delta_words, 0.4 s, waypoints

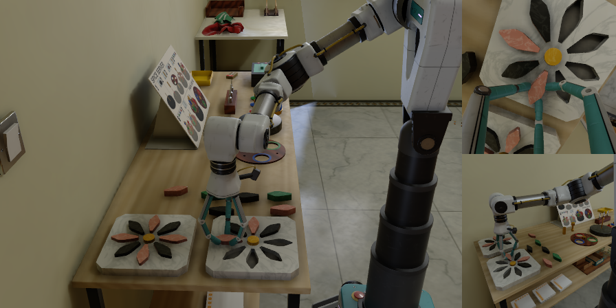R -32 751 952, 0 100 0, -16 0 -99, 27, tips 0 -23 199, 16 9 199, -17 9 199. Camera 784, -1 47 88, 100 2 0

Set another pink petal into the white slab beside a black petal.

R down 1 open 4t500498500i501501500m499501500
